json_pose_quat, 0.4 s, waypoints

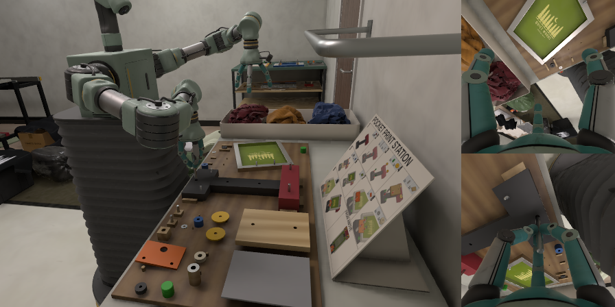R 324 -123 108, 0 0 -100, -59 81 0, 4, tips 0 -9 146, 9 6 146, -9 5 146. L 478 244 300, 0 0 -100, 0 -100 0, 142, tips 0 82 147, 71 -41 147, -71 -41 147. Base. Camera 656 -984 521, -21 90 -39, 98 20 -6
{"right": {"position": [0.324, -0.123, 0.108], "rotation": [0.001, 0.309, -0.951, 0.000], "gripper": 0.004, "thumb": [0.000, -0.009, 0.146], "index": [0.009, 0.006, 0.146], "middle": [-0.009, 0.005, 0.146]}, "left": {"position": [0.478, 0.244, 0.300], "rotation": [0.000, 1.000, 0.000, -0.001], "gripper": 0.142, "thumb": [0.000, 0.082, 0.147], "index": [0.071, -0.041, 0.147], "middle": [-0.071, -0.041, 0.147]}, "base": [0.000, 0.000, 0.000]}

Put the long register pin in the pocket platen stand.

{"right": {"position": [0.325, -0.125, 0.096], "rotation": [0.002, 0.306, -0.952, 0.003], "gripper": 0.000, "thumb": [0.000, 0.004, 0.140], "index": [-0.007, -0.004, 0.136], "middle": [0.007, -0.003, 0.136]}, "left": {"position": [0.479, 0.244, 0.300], "rotation": [0.000, 1.000, 0.000, 0.000]}, "base": [0.000, 0.000, 0.001]}
